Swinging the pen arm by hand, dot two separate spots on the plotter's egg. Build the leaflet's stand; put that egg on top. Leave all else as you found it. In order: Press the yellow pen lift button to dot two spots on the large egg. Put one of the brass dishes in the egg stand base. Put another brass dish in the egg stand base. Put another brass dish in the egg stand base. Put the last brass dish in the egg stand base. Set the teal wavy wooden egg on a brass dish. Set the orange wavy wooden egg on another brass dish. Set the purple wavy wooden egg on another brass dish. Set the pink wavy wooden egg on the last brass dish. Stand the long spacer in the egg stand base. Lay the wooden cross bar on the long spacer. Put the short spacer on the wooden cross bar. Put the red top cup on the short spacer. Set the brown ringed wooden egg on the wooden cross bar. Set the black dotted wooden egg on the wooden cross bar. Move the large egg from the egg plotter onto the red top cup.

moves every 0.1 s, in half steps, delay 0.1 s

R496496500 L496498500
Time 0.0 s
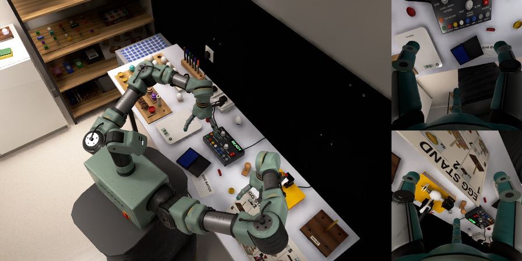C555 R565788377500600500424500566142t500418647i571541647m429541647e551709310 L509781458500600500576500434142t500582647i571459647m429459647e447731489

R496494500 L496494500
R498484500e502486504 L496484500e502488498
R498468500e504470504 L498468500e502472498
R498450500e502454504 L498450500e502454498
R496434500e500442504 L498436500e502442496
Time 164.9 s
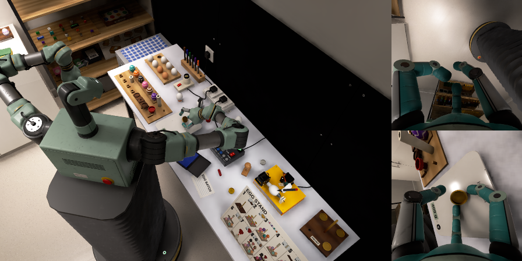C555 R486829505438569537560572465048t500468646i528515646m472515646e543756423 L355773505500600500598500481010t500500647i516490609m484490608e292715471

hold
Rt500505500i496499500m504499500
Rt500505500i496499500m504498500
Rt500505500i496498500
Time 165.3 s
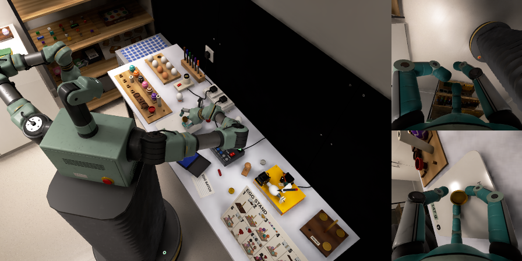C555 R486829504438569537560572465038t500474646i524513646m476513646e543756424 L355773505500600500598500481010t500500647i516490609m484490608e292715471

Rt500505500i501501500m499501500
Rt500505500i501501500
Rt500505500
Rt500501500i499500500m501500500
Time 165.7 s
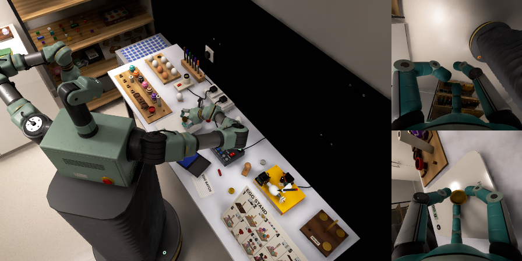C555 R485829504438569537560572465034t500480647i524513647m476513646e543756423 L355773505500600500598500481010t500500647i516490609m484490608e292715471

Rt500502499i495497499m505497499
Rt500505497i491495497m509495497
Rt500508496i489494495m511494495
R499486499m510494496
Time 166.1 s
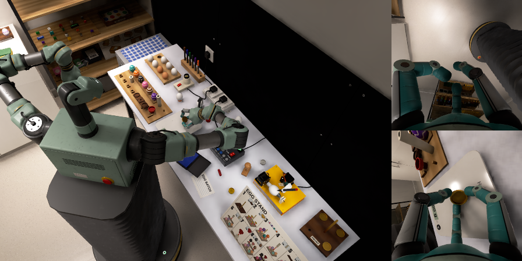C555 R485829504438569537560572465031t500481646i522513646m478513646e543756423 L355773505500600500598500481010t500500647i516490609m484490608e292715471

R499474499
R499464499
R500460497m510495496
R500460497
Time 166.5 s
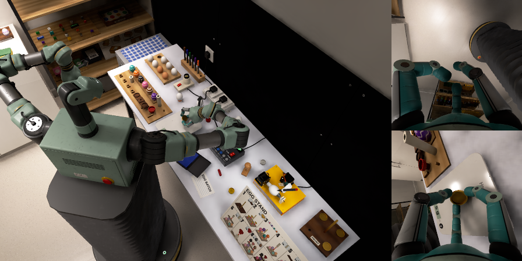C555 R485826505438569537560572465030t500482646i522512646m478512646e544755423 L355773505500600500598500481010t500500647i516490609m484490608e292715471

R501460499
R500470497
R499482499
hold
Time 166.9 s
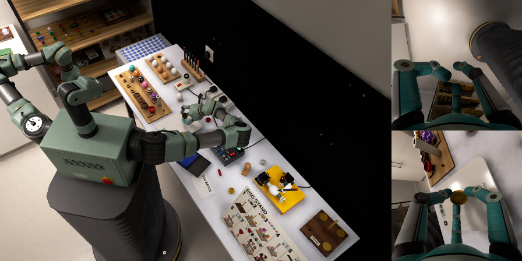C555 R486821504438569537560572465030t500482646i522513646m478512646e545752422 L355773505500600500598500481010t500500647i516490609m484490608e292715471

hold
hold
R512486492497500494500
R528474483492500485500
R551456470486500475500i491494496
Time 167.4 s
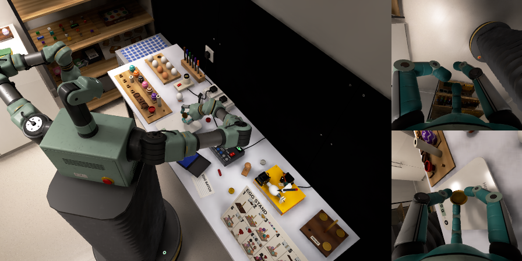C555 R486820504439570536560571464030t500482646i522513646m478512646e545751422 L355773505500600500598500481010t500500647i516490609m483490608e292715471

R571438459479500465500
R594422449471500453500
R613410440467500443500
R623402434462500437500
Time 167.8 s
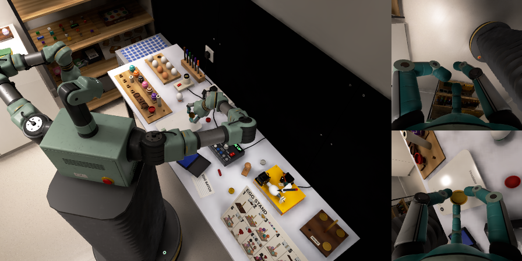C555 R498812498453584527572555458030t500482646i522512646m478512646e549740420 L355773505500600500598500481010t500500647i516490609m484490608e292715471

R626400431463502436500
R618406436465502440500
R605416443467502446500
R581432456472502458500
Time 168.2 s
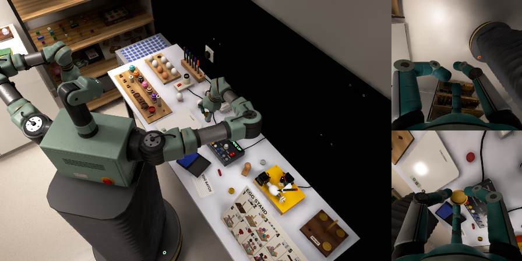C555 R517798488482598511584521451030t500482646i522512646m478512646e552726417 L355773505500600500598500481010t500500647i516490609m484490608e292715471

R560448467479500468500
R535468479
hold
hold
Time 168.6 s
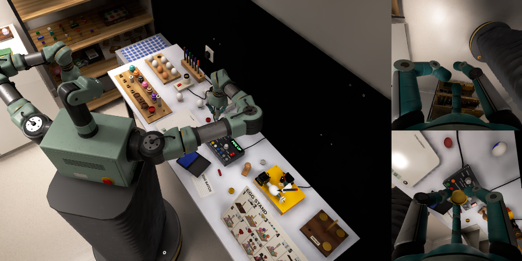C555 R527791483498600501586502449030t500482646i522512646m478512646e551720417 L355773505500600500598500481010t500500647i516490609m484490608e292715471

hold
R500496497
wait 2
B497497500
B491492500
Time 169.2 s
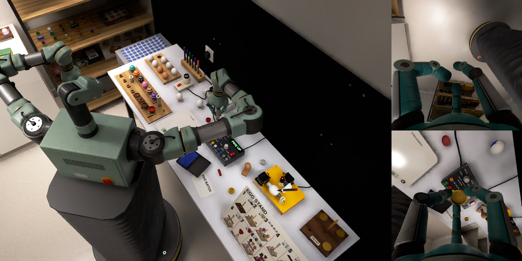C555 R528791482499600500586500449030t500482646i522512646m478512646e551719417 L355773505500600500598500481010t500500647i516490609m484490608e292715471

B483487500
B477482500
B471476500
B465471500
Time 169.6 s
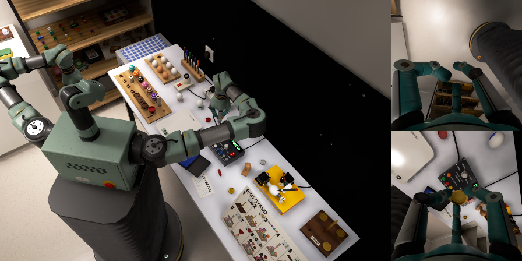C555 R531791476500600500586500449030t500482646i522512646m478512646e555719409 L358773499501600500598499481010t500500647i516490609m484490608e296715464

B459467500
Rt500506498m510494496 B455463500
B451460500
B448458500
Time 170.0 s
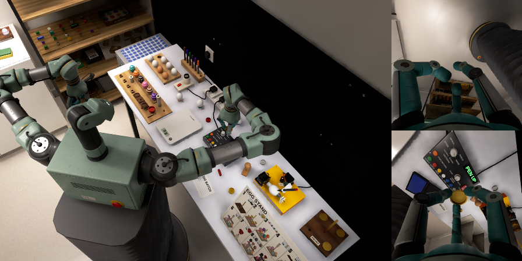C555 R541791457500600500586500449030t500481646i522512646m478512646e565719391 L368773480500600500598500481010t500500647i516490609m484490608e306715446

B445456500
B444454500
B443454499
B444454499
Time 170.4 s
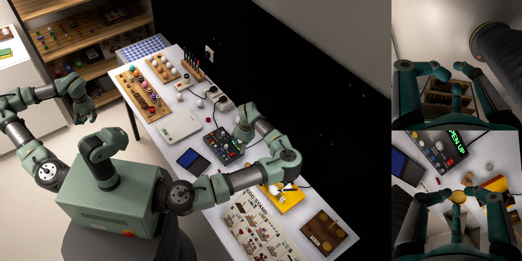C555 R555791431500600500586500449030t500481646i522512646m478512646e579719366 L382773454500600500598500481010t500500647i516490609m483490608e320715420

B445455500
B447456500
B449459500
B453462500
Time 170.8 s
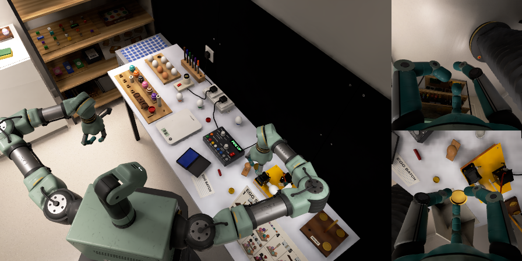C555 R570791405499600500586501449030t500481646i522512646m478512646e594719340 L397773428500600500598500481010t500500647i516490609m484490608e335715394

B457465500
B462469500
B468474500
B474479500
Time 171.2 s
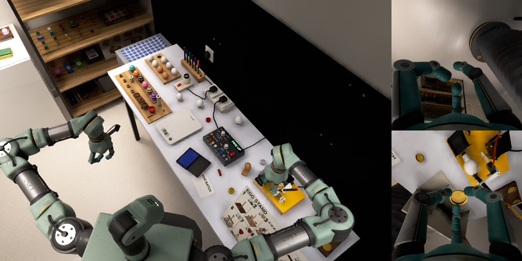C555 R582791384499600500586501449030t500481646i522512646m478512646e605719319 L409773407500600500598500481010t500500647i516490609m484490608e346715374

B480484500
B487489500
B494495500
hold
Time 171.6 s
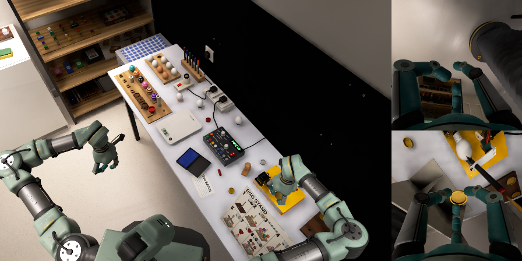C555 R587791374499600500586501449030t500481646i522512646m478512646e610719309 L414773397500600500598500481010t500500647i516490609m484490608e352715364

hold
hold
hold
hold
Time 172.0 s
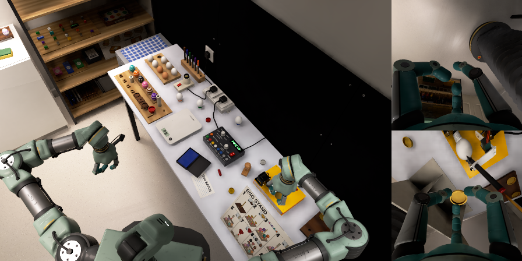C555 R587791375500600500586500449030t500481646i522512646m478512646e611719309 L414773397500600500598500481010t500500647i516490609m484490608e352715363

R512496481
R528498466
R556510446
R581530431
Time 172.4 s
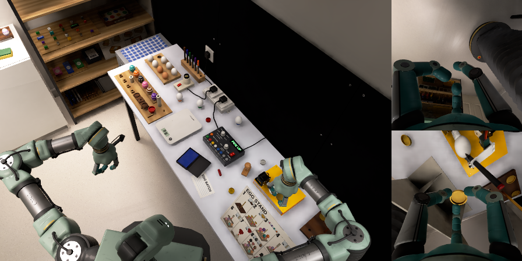C555 R589791372499600500586500449030t500481646i522512646m478512646e611719306 L414773397500600500598500481010t500500647i516490609m484490608e352715363

R607560430
R620590436
R627612443
R624624449
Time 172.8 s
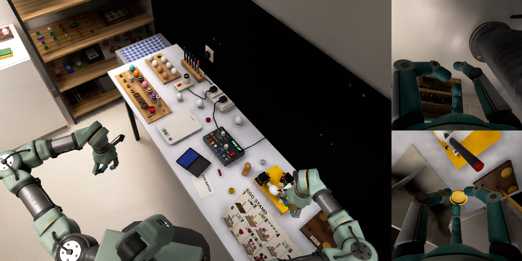C555 R603798363499600500586501449030t500481646i522512646m478512646e614723295 L414773397500600500598500481010t500500647i516490609m484490608e352715363

R613622451
R598614454
R571594462t500507497i491494497m510494496
R546574474
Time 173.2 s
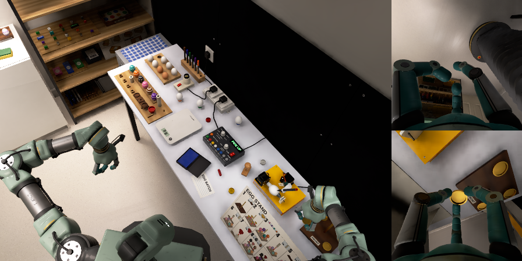C555 R621817356499600500586501449030t500481646i522512646m478512646e615729292 L414773397500600500598500481010t500500647i516490609m484490608e352715363

R523544484
R509522492
hold
hold
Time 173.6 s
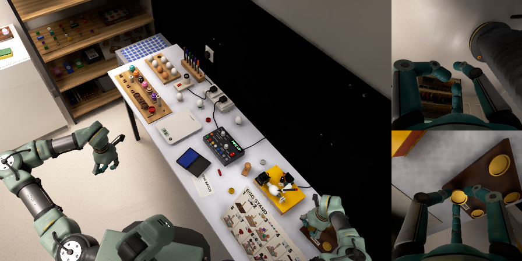C555 R627827353499600500586501449030t500481646i523511646m478512646e614732293 L414773397500600500598500481010t500500647i516490609m484490608e352715363

hold
hold
R499498499
R497502500
R497506500
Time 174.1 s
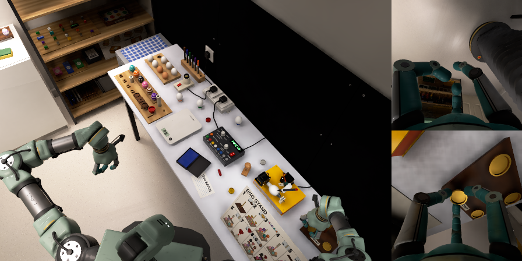C555 R627828353499600500586501449030t500481646i523511646m478512646e614732293 L414773397500600500598500481010t500500647i516490609m484490608e352715363

R497508500
R497510500
R499510499
R499510499
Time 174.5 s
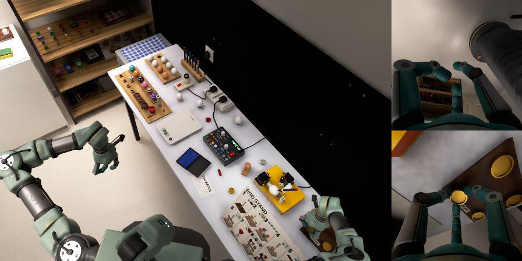C555 R627829353499600500586501449030t500481646i523511646m478512646e614733294 L414773397500600500598500481010t500500647i516490609m484490608e352715363

R499510499
R499508499
hold
hold
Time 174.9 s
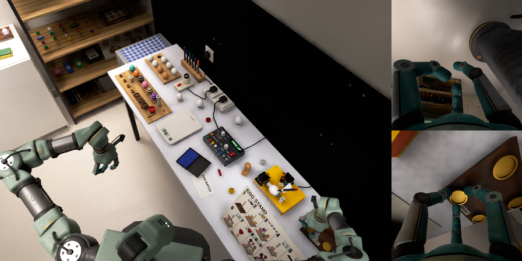C555 R627831353499600500586501449030t500481646i523511646m478512646e614734295 L414773397500600500598500481010t500500647i516490609m484490608e352715363

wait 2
Rt500503499i495497498m505497498
Rt500499500i499500500m501500500
Rt500499500i501501500m499501500
Rt500498500i503502500m498501500
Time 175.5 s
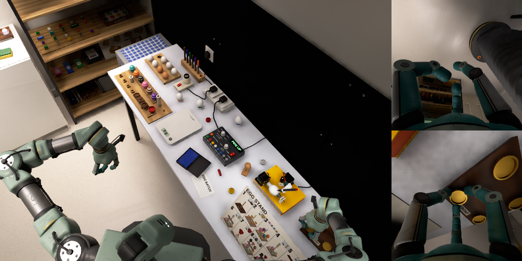C555 R627832353499600500586501449031t500480647i523511646m478512646e614734295 L414773397500600500598500481010t500500647i516490609m484490608e352715363

Rt500497500i504502500m497502500
Rt500491500i505503500m495503500
Ri502502500m496503500
Ri500501500m499501500
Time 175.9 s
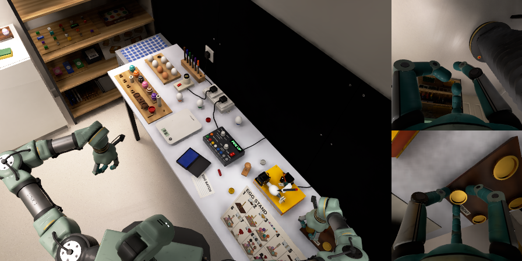C555 R627832353499600500586501449040t500475647i526514646m474514646e614734295 L414773397500600500598500481010t500500647i516490609m484490608e352715363

Ri499501500
hold
R499494499
hold
R499486499
R497472497
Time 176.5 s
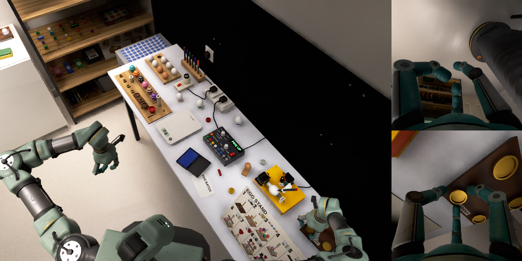C555 R627831353499600500586501449045t500470647i527515646m473515646e614734295 L414773397500600500598500481010t500500647i516490609m484490608e352715363

R490446501
R478418509
R455396519e505460485
R428382534
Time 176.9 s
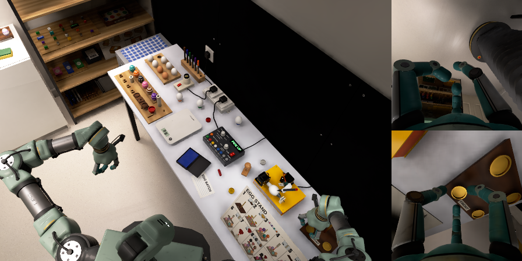C555 R626825353499600500586501449045t500470647i527515646m473515646e614732292 L414773397500600500598500481010t500500647i516490609m484490608e352715363

R403380540
R386382544
R373388545
R368392545
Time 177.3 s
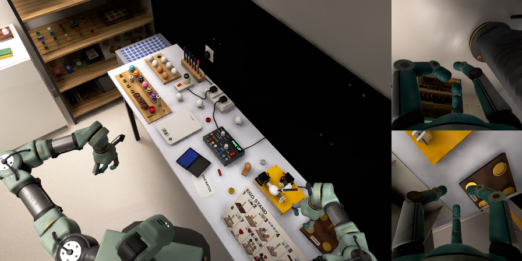C555 R614808359499600500586501449045t500470647i527515646m473515646e615726292 L414773397500600500598500481010t500500647i516490609m484490608e352715363

R365398548
R365404553
R371414561e475456594
R384428566
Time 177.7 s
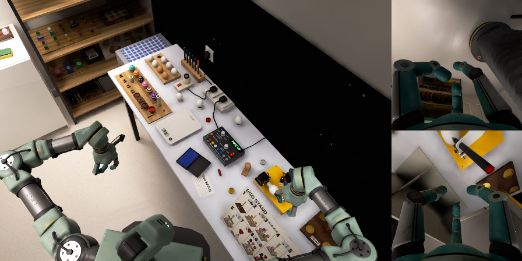C555 R593792366500600500586500449045t500470647i527515646m473515646e613721299 L414773397500600500598500481010t500500647i516490609m484490608e352715363

R405444562
R428460552 L499498499
R453472538
R474484521
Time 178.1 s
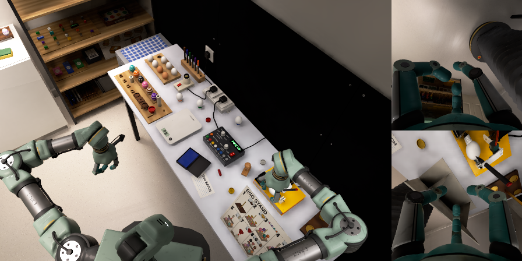C555 R577783376500600500586500449045t500470647i527515646m473515646e609715313 L414773397500600500598500481010t500500647i516490609m484490608e352715363

hold
hold
hold
hold
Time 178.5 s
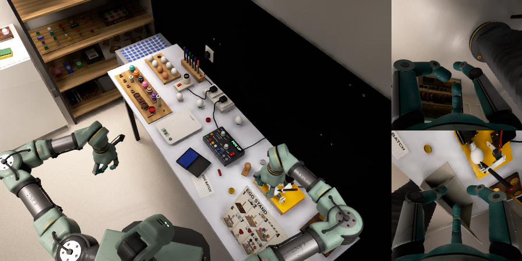C555 R574781379500600500586500449045t500470647i527515646m473515646e607714317 L414773397500600500598500481010t500500647i516490609m484490608e352715363

hold
B502502500
B505505500
B509508500
R496498501 B513512500
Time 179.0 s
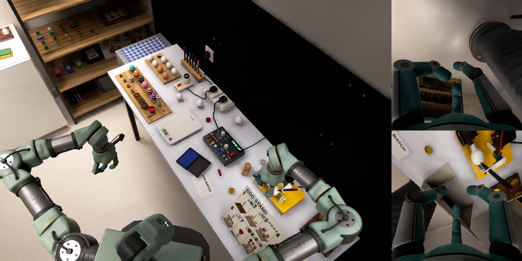C555 R574781380499600500586501449045t500470647i527515646m473515646e606714318 L413773398500600500598500481010t500500647i516490609m483490608e351715364

B518516500
B522519500
B525522500
B528525500
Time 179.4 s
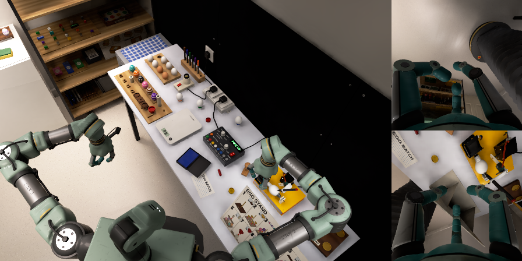C555 R568781390499600500586500449045t500470647i527515646m473515646e601714326 L408773407500600500598500481010t500500647i516490609m484490608e346715372

B531529500
B535532500
B538534500
B541537500
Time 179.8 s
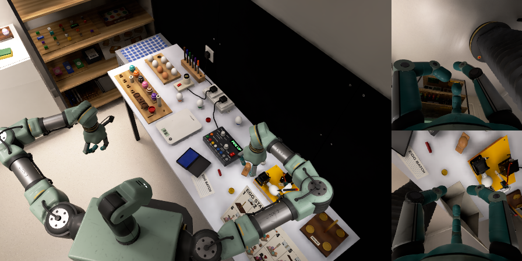C555 R558781405499600500586501449045t500470647i527515646m473515646e592714341 L398773423500600500598500481010t500500647i516490609m484490608e337715387

B544539500
B546542499
B548544500
B551546500
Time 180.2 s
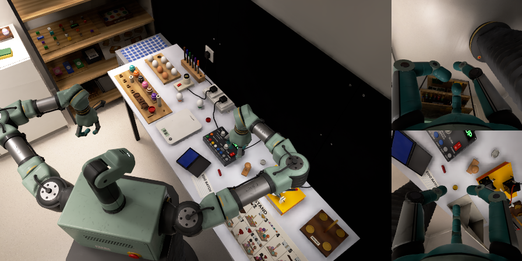C555 R545782426499600500586501449045t500470647i527515646m473515646e580714361 L385773444500600500598500481010t500500647i516490609m484490608e325715408

B553547500
B554548500
B555550500
B556551500
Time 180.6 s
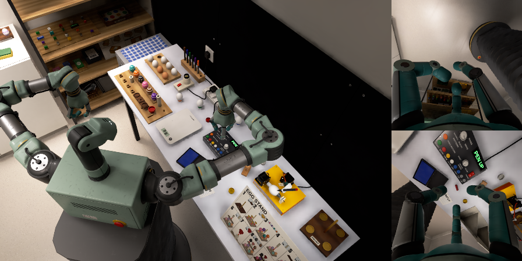C555 R530781452499600500586500449045t500470647i527515646m473515646e564714386 L369773470500600500598500481010t500500647i516490609m483490608e309715433

B557551499
B558551500
B558552500
B557552500
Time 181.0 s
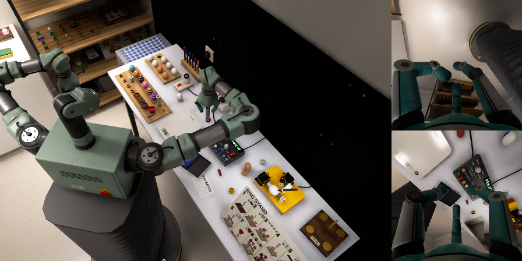C555 R513781479500600500586500449045t500470647i527515646m473515646e548714413 L353773497500600500598500481010t500500647i516490609m483490608e293715460

B557552500
B557551500
B556550500
B555549500
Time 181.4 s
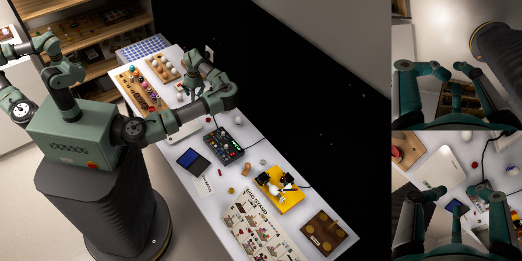C555 R496781507500600500586500449045t500470647i527515646m473515646e531714441 L336773525500600500598500481010t500500647i516490609m484490608e276715488

B553548500
B551547499
B549545499
B548543500
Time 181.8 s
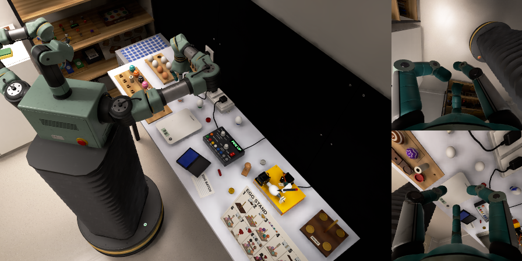C555 R480781532500600500586500449045t500470647i527515646m473515646e515714467 L320773551500600500598500481010t500500647i516490609m484490608e260715514

B545540500
B542538500
B539536500
B537533500
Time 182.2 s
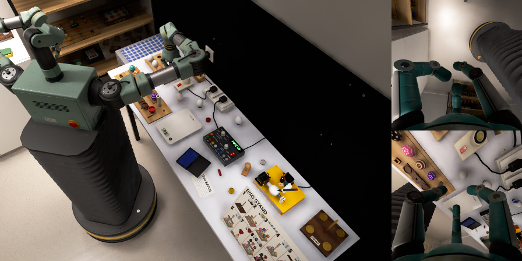C555 R467781554500600500586500449045t500470647i527515646m473515646e502714488 L307773572500600500598500481010t500500647i516490609m484490608e246715536

B534530500
B530527500
B526524500
B523520500
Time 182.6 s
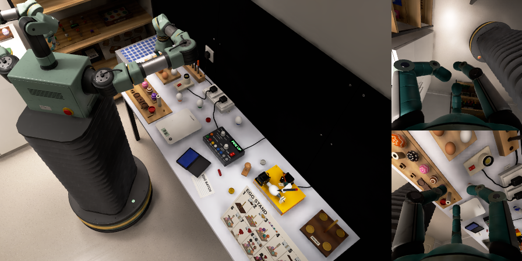C555 R458781569500600500586500449045t500470647i527515646m473515646e492714505 L298773588500600500598499481010t500500647i516490609m484490608e236715552

B519517500
B515514500
B511510500
B507507500
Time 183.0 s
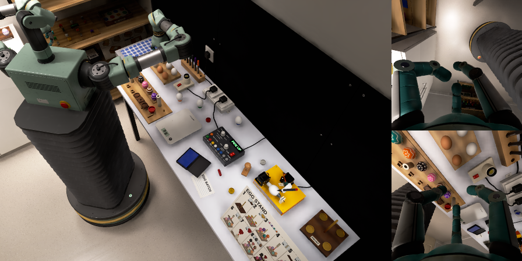C555 R452781578500600500586500449045t500470647i527515646m473515646e486714514 L292773596500600500598500481010t500500647i516490609m484490608e230715562

hold
hold
hold
hold
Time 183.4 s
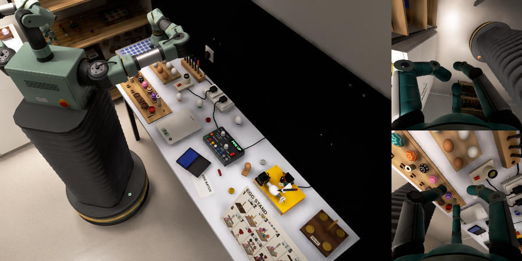C555 R451781579500600500586500449045t500470647i527515646m473515646e484714517 L291773597500600500598500481010t500500647i516490609m484490608e229715564

hold
hold
hold
hold
